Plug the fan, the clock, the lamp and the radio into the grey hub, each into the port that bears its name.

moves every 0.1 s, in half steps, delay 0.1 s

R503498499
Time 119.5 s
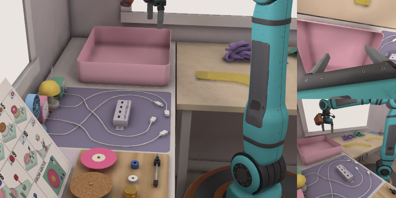C528 R511634661500600500531500405110

B499504500
B496516500
B491531500
B487544500
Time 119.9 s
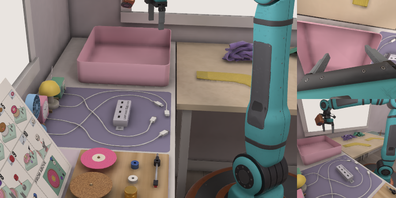C528 R513634658500600500531499405110

B485552500
B485555500
B486552501
B488543501
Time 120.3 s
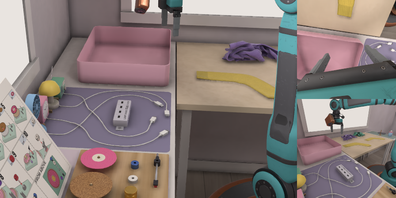C528 R526634638500600500531500405110

B491531500
B496515500
hold
hold
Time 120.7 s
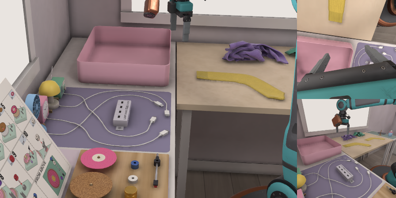C528 R533634629500600500531500405110

hold
hold
hold
hold
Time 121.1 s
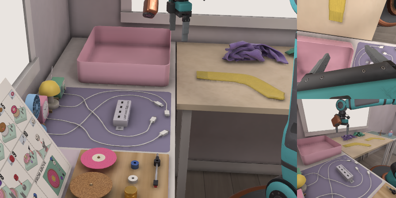C528 R532634629500600500531500405110

R492496489499506502460
R479496480499514506460
R462494465497524510460
R448492456498532513460
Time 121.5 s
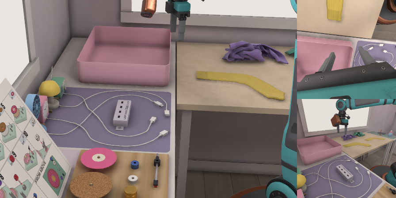C528 R530634627499600499527500404070

R440490449497536514460
R435490447498538517480
R433492446500540518500
R433492446500540518500
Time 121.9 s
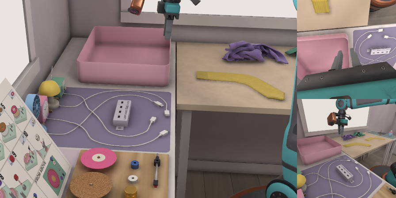C528 R520633619491600499507500400025

R434492444500540518500
R435490447501538516500
R444490451502534514500
R454492459503528513500
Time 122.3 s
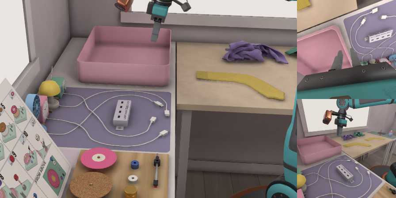C528 R509632611482598503484500401025

R466494469504522511500
R477496479503516508500
R487496486
hold
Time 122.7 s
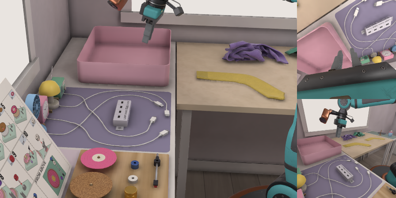C528 R503631606477597507472500404025

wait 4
R504496500
R505494498
hold
hold
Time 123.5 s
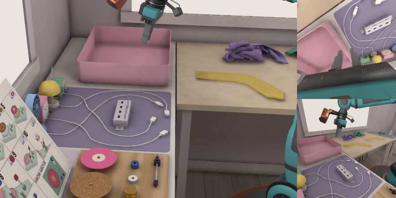C528 R502631605477597507471500404025

hold
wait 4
R504498493496504494503
R506500488494508486500
R510510476492512476500
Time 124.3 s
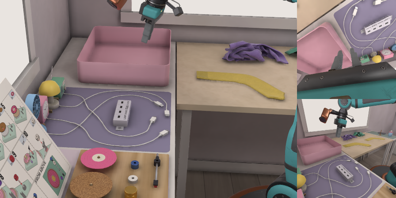C528 R503631605478597507471500404028

R513522466489516468500
R517540457487518464500
R522556453485520463500
R523572451482520464500
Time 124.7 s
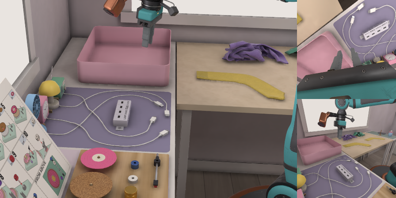C528 R504634601494600503463500407028

R525584450482520464500
R523592451481520463500
R524596454480520465500
R521598459480520465500
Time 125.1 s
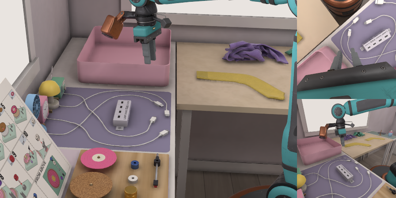C528 R507646594512599494454500411028

R518594464479518467500
R514580473480516469500
R509564482483514476500
R507542490487512482500
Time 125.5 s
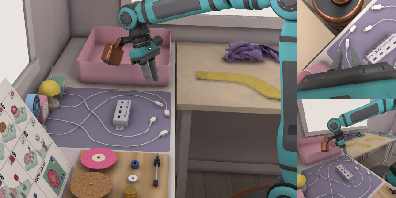C528 R510664587531592478443500418028

R505526496490508488500
R504512497
R501506498
R501500498
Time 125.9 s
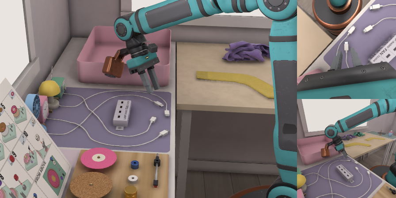C528 R511670586538588471439500421028

hold
hold
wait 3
R513514493
R524532488
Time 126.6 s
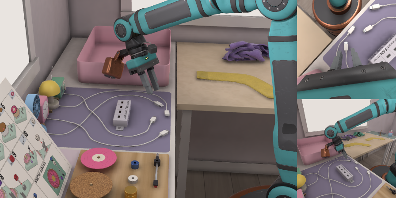C528 R511670585538588470439500421028

R528546485502498501500
R522546487
R513538491
R507530495500500500500
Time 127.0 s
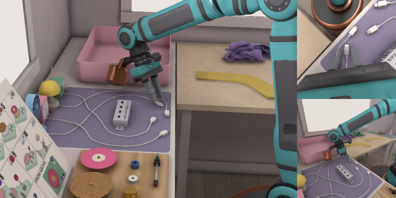C528 R514677583538588471439500421028

R505520498
R503512499
hold
hold
R503504499500500500473
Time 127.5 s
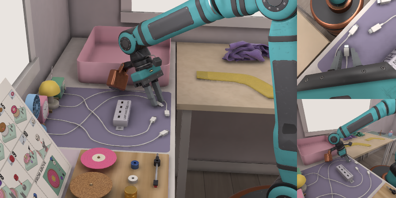C528 R515681583538588471439500421028

hold
hold
hold
hold
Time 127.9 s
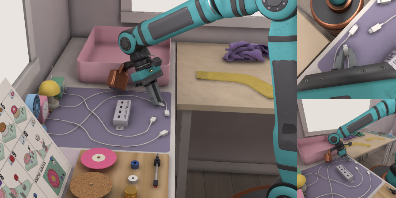C528 R515681583538588471439500421015

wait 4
R501488498503500504500
R501474498507498508500
R500454496513492518500
R499442493519486528500
R496440489523480534500
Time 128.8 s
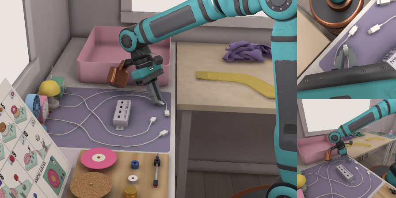C528 R515679583536589473440500420015

R493442487524478537500
R489448486523478539500
R488454483523480539500
R487460482520480540500
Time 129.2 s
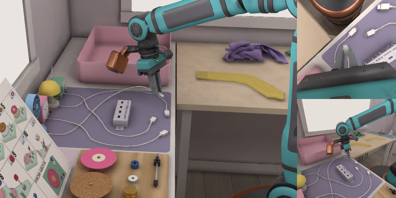C528 R513669581519598489450500413015

R486464479519480541500
R482470478518478543500
R480474477518478543500
R479478476517478542500
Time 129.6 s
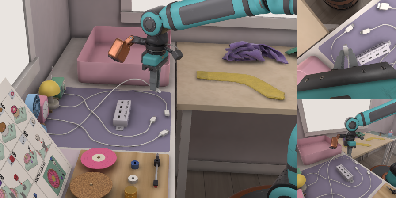C528 R511663578496600502461500408015

R476482477514480543500
R476486477511480544500
R474490476511480544500
R473494477511478544500
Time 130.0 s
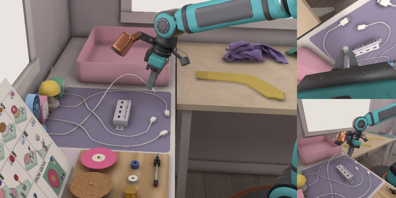C528 R506660574472596508472500404015

R472496477510478546500
R471500478509478545500
R471502478506480546500
R467504481504482545500
